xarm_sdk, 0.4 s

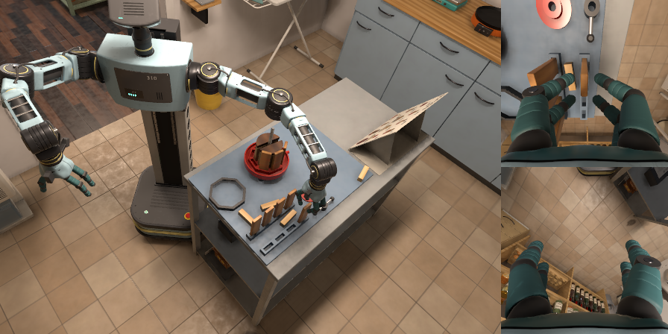R 554 -133 342, 0 0 -100, 0 100 0, 112, tips 19 -66 131, 19 66 131, -19 66 131, -19 -66 131. L 419 653 156, 0 0 -100, 71 71 0, 26, tips 19 21 131, 19 -21 131, -19 -21 131, -19 21 131. Base. Camera 1123 372 1285, -60 4 -80, -6 99 9
right.set_servo_cartesian([553.5, -132.9, 341.6, -179.9, 0.0, 179.9])
right.set_gripper_position(850)
right.move_thumb(18.6, -65.8, 131.2)
right.move_index(18.6, 65.7, 131.2)
right.move_middle(-18.6, 65.7, 131.2)
right.move_ring(-18.6, -65.7, 131.2)
left.set_servo_cartesian([419.3, 652.6, 155.9, -179.9, 0.0, 135.1])
left.set_gripper_position(197)
left.move_thumb(19.0, 21.1, 130.8)
left.move_index(18.6, -21.1, 131.1)
left.move_middle(-18.6, -21.5, 130.8)
left.move_ring(-18.6, 20.6, 130.6)
base.move(0.0, 0.0, 0.0)

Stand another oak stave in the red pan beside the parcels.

right.set_servo_cartesian([553.9, -133.0, 341.4, -179.9, -0.1, 179.9])
left.set_servo_cartesian([419.3, 653.5, 143.6, -180.1, 0.0, 135.2])
left.set_gripper_position(198)
left.move_thumb(19.0, 20.9, 130.8)
left.move_index(18.6, -21.0, 131.2)
left.move_middle(-18.6, -21.9, 131.2)
left.move_ring(-18.6, 20.6, 130.7)
